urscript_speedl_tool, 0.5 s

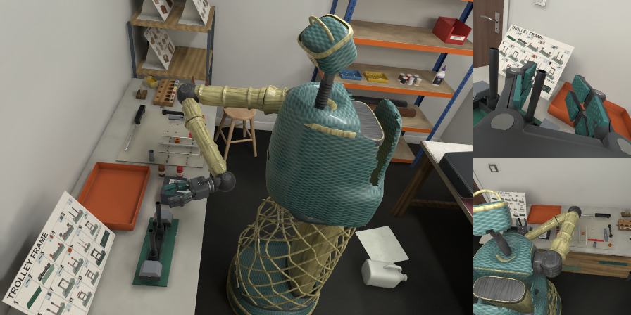R -163 995 885, -93 7 -37, -37 -1 93, 60. Base. Camera 1223, 7 65 75, 99 -10 0

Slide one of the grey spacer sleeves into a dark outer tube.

speedl(in_tool([0.038, 0.214, -0.001, 0.03, -0.67, 0.00]), a=5)
rq_move(110)
set_base([0.000, 0.000, 0.000])
